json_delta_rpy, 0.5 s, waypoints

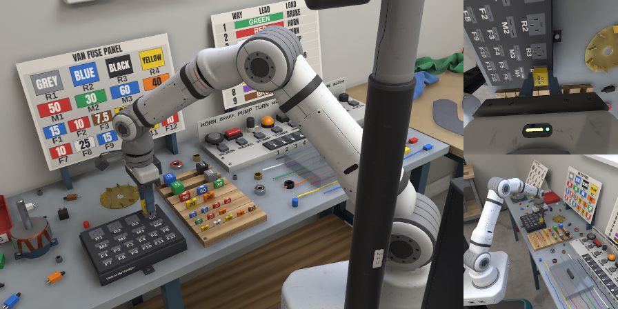R 409 477 70, -1 0 -100, 94 34 -1, 27. Camera -521 417 725, 85 -14 -50, -20 -98 -5

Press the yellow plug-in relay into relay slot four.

{"arm": {"position": {"x": -0.4, "y": -0.5, "z": -24.9}, "rotation": {"roll": -0.4, "pitch": -0.2, "yaw": 0.0}, "grip": 0.00}}
